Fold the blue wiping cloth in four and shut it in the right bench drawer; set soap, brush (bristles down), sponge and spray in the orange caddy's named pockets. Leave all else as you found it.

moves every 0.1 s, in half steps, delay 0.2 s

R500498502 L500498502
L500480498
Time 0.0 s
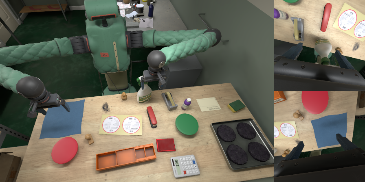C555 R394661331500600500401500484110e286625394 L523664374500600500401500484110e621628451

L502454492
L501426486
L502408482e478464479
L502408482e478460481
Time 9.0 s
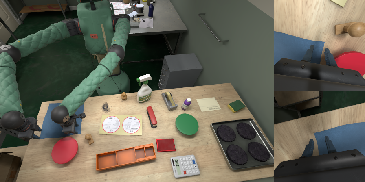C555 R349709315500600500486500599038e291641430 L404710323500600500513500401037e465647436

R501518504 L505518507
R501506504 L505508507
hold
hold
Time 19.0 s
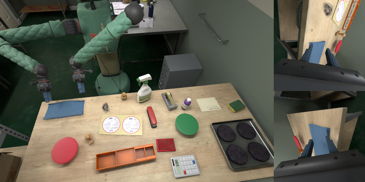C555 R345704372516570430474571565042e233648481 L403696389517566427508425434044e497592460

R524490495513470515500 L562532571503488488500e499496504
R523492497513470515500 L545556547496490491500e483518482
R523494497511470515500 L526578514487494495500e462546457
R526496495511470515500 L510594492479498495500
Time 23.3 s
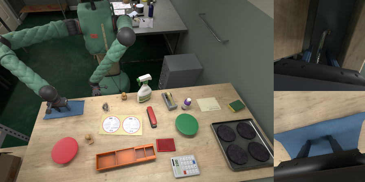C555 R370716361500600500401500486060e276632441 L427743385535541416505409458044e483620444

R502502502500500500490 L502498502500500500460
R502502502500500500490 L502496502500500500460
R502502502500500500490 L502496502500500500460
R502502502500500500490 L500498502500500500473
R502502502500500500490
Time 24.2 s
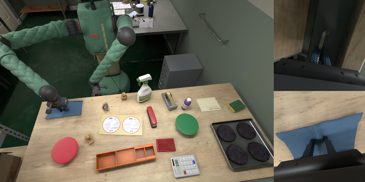C555 R370716361500600500401500486031e276632441 L427743385535541416505409458011e483620444

R502502502500500500490
R501502504500500500490
R501502504500500500492
R502502502500500500494
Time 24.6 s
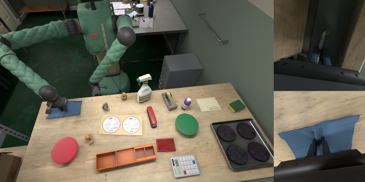C555 R370716361500600500401500486012e276632441 L427743385535541416505409458011e483620444

hold
hold
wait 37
R500478502 L498498528
R500452502 L494498556
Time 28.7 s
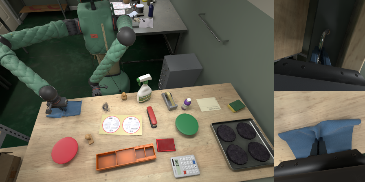C555 R370716361501600500401501486004e276632441 L427743385535541416505409458011e483620444

R501428504e510478500 L490498584e487508495
R503416507e512472501 L488498600e481510494
R503410505e515474499 L487498604e479514491
R503414505e515478499 L488498600e479516491
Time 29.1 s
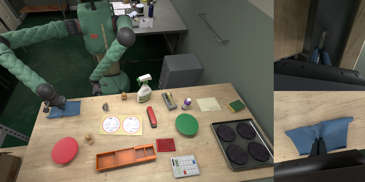C555 R370708361500600500401500486004e275629443 L425743394535541416505409458011e482619444

R503418513e510478500 L490498594e481518494
R504422528e505478507 L489498596e475520490
R507444559e491484512 L489498598e473524492
R514464587e480490518 L488500600e472528490
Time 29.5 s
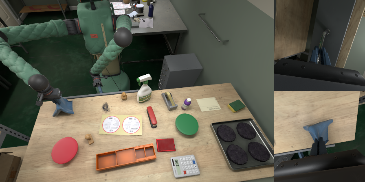C555 R370688363501600500401500486004e274620447 L423743418535541416505409458011e476621443

R514482602e475496521 L487500597e470532489
R514490603e475498519 L487500595e468536489
R516496606502502500500e477502520 L489500598e464540488
R514498603e480502518 L488500594e457536491
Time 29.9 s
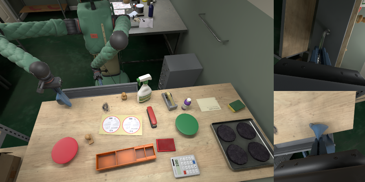C555 R373682381500600499401500486004e267616453 L420743438535541416505409458011e469627440

R514500603e480502516 L490500584e434510500
R514502602e482502515 L491500570e431498505
R512504587 L495500540e462498504
R510504566
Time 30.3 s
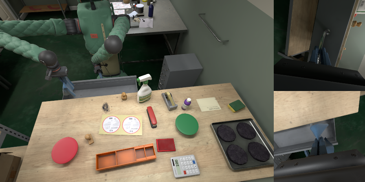C555 R375682400500600499401500487004e263616458 L418743455535541416505409458011e459631440

R509500535
L500500500
hold
hold
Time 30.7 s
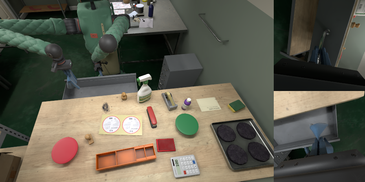C555 R377683414500600500401500487004e260615460 L417743460535541416505409458011e454631440

L500498500500500502500
hold
hold
hold
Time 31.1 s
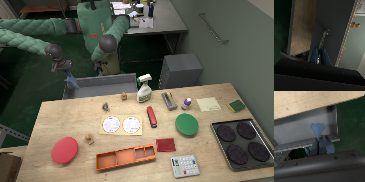C555 R377683414500600500401500487004e260615460 L417743460535541416505409458011e454631440

hold
hold
hold
hold
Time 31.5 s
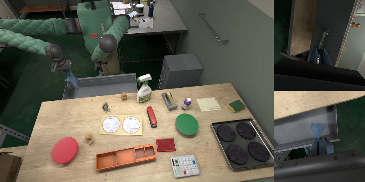C555 R377683414500600500401500487004e260615460 L417743460535541416505409458011e454631440

hold
hold
hold
hold
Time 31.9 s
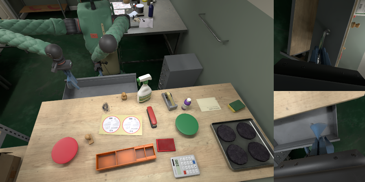C555 R377683414500600500401500487004e260615460 L417743460535541416505409458011e454631440

hold
hold
hold
hold
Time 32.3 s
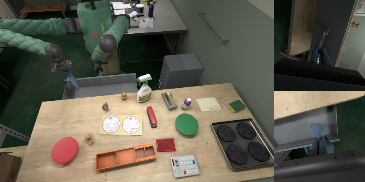C555 R377683414500600500401500487004e260615460 L417743460535541416505409458011e454631440

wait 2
R502526502
R502556502
R502582502e505534479
R502594502e507536477
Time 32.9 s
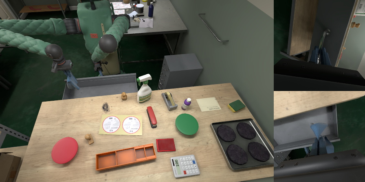C555 R377687414500600500401500487004e260618459 L417743460535541416505409458011e454631440

R501602504e508542475
R502602502e508546473
R503602503500500502500e515544469
R507598504499500506500e527538463
